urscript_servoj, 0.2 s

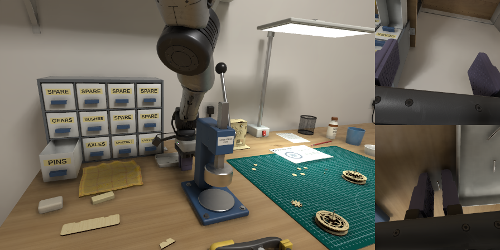R joints 39 30 -59 24 -110 51 -103, 503 -476 14, 0 -1 -100, 100 4 0, 15. L joints 72 28 -76 103 -105 98 -107, 496 84 418, 0 0 -100, 0 100 0, 94. Torso joints 624. Base. Camera -130 -267 351, 91 -31 -27, -31 -95 3
servoj([0.6768, 0.5214, -1.0321, 0.4196, -1.9210, 0.8942, -1.7994]) # right
rq_move(215) # right
servoj([1.2542, 0.4877, -1.3295, 1.8064, -1.8246, 1.7186, -1.8747]) # left
rq_move(0) # left
set_torso([0.624])
set_base([0.000, 0.000, 0.0000])

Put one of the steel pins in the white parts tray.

servoj([0.6923, 0.4910, -1.0222, 0.3481, -1.9033, 0.8902, -1.8574]) # right
